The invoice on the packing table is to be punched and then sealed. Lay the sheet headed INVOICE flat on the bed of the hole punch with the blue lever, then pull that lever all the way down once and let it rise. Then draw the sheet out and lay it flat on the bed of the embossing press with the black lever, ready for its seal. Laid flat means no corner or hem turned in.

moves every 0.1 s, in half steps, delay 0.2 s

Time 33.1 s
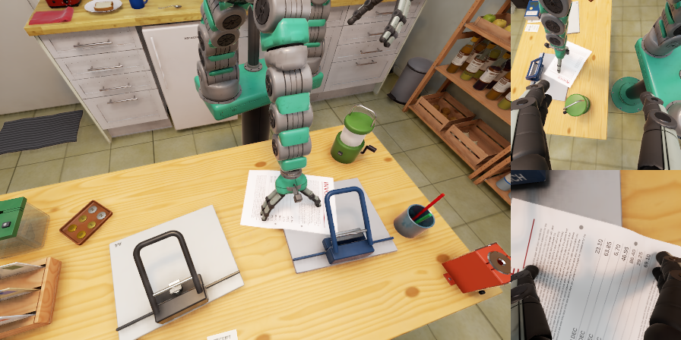C554 R535668336510594468402504481126t500410636i512588638m488588638e518549391 L580568420448582475469509595126t500575645i512426647m488426647e611509501

R445506531502524500500
R435506536502526500500t500501501
R429506534500524500500t500502502
R427506534500518500500m500499500
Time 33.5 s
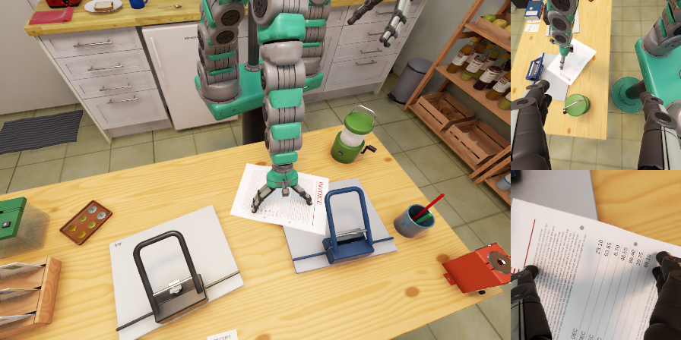C554 R525668341506594467400505496126t500410636i512588638m488588638e515547396 L580568420448581475469509595126t500575645i512426647m488426647e612509501

R429506532502512502500
R437506526502508502500t500503501
R452506519502506500500
R468504515
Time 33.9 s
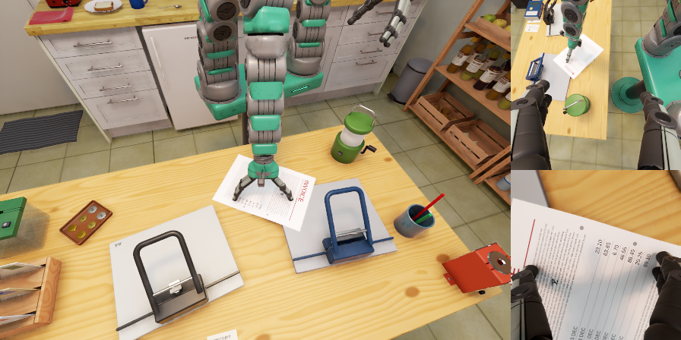C554 R510667347502594466400504507126t500410636i512588638m488588638e506544398 L580568420448581475469509595126t500575645i512426647m488426647e612509501

R484488508
R490470502500504502500
R478462491500514504500t500500501
R459464481502524506500t500499500
